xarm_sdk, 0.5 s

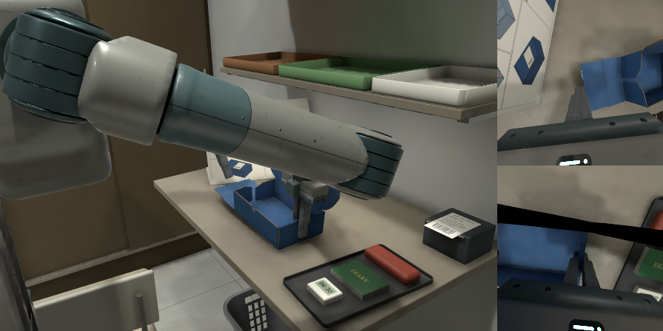R 582 6 40, -1 11 -99, 5 -99 -11, 9. L 563 399 76, 19 -29 -94, 3 -95 30, 0. Base. Camera 41 -753 581, 43 83 -35, 88 -48 -5
right.set_servo_cartesian([582.4, 6.2, 40.1, -173.8, 0.1, 2.9])
right.set_gripper_position(58)
left.set_servo_cartesian([563.0, 399.3, 75.9, 162.5, -10.1, 4.8])
left.set_gripper_position(0)
base.move(0.0, 0.0, 0.0)

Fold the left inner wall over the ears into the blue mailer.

right.set_servo_cartesian([582.5, 6.8, 40.4, -173.7, 0.0, 2.9])
right.set_gripper_position(2)
left.set_servo_cartesian([565.0, 388.1, 27.3, 159.9, -10.2, 4.8])
